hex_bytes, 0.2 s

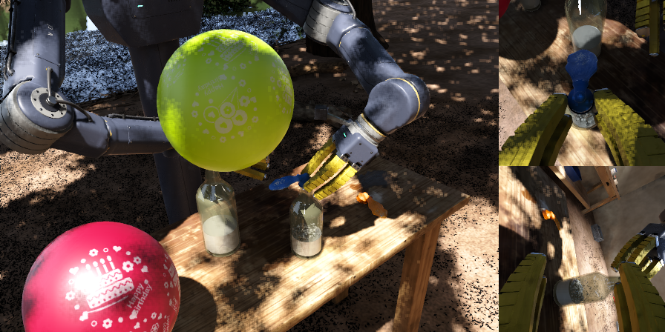R 7 455 805, 94 27 -20, 10 -80 -59, 82. L 94 438 669, -67 74 4, 5 -1 100, 28. Camera 616, -4 49 87, 100 8 0

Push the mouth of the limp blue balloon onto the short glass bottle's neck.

80080080080080080041D8238037D8800800800FF8
